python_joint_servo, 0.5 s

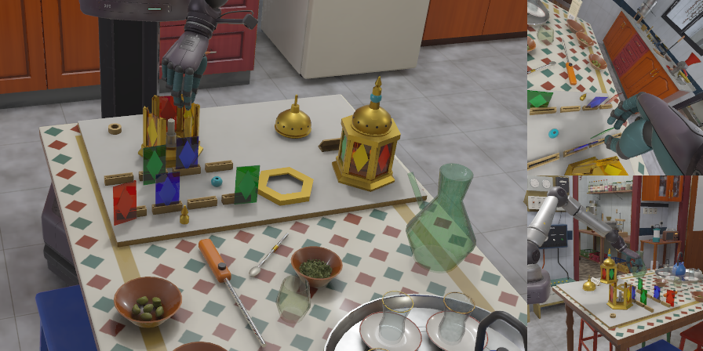R joints -54 46 -39 89 -16 26 67, 626 189 203, 8 -5 -100, 91 -40 9, 16, tips 15 31 124, 24 63 125, 7 62 126, -10 40 66, -22 39 60. Torso joints 685. Camera 2153 218 1039, -83 8 -55, 4 100 8
arm.servo_j([-0.942, 0.804, -0.679, 1.562, -0.282, 0.456, 1.177])
arm.gripper.move(0.016)
arm.move_thumb(0.015, 0.031, 0.124)
arm.move_index(0.024, 0.063, 0.125)
arm.move_middle(0.007, 0.062, 0.126)
arm.move_ring(-0.010, 0.040, 0.066)
arm.move_little(-0.022, 0.039, 0.060)
torso.move(0.685)

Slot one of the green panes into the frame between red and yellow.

arm.servo_j([-0.687, 0.926, -0.349, 1.252, -0.288, 0.363, 0.808])
arm.gripper.move(0.017)
